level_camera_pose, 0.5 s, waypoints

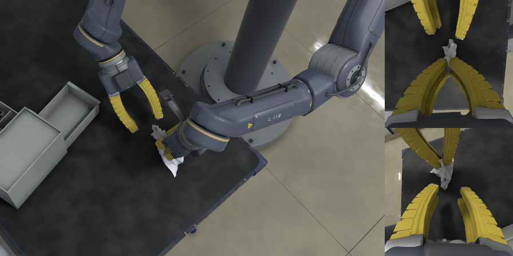R 19 1064 548, 49 68 -55, -85 25 -46, 46. L 74 1052 487, -26 93 26, 70 0 71, 0. Camera 1115, 11 89 45, 99 -12 0
R505766387549568445415525454046 L519763372474593526570500571000

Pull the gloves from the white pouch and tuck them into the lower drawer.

R504764385554553435426566492023 L519763372474593526570500571001
